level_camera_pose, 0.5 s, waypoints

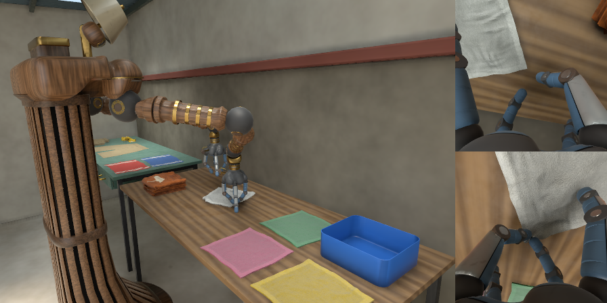R 19 610 1513, 0 100 0, 100 0 1, 0, tips 0 -12 175, 115 0 177, 0 8 173, -129 0 171. L -92 530 1836, 0 100 0, -100 0 -9, 34, tips 0 27 179, 146 0 158, 0 -26 179, -140 0 163. Base. Camera 649, -1 22 98, 100 4 0
R505653628500600500600500501000t500500500i500500500m500500500r500500500 L477632709500600500400500491034t500500500i500500500m500500500r500500500 B500500500

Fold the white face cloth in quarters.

R506654628500600500600500492000t500508495i504500498m500490494r498500499 L469633701500600500402500483034i501500500m500499500r494500494
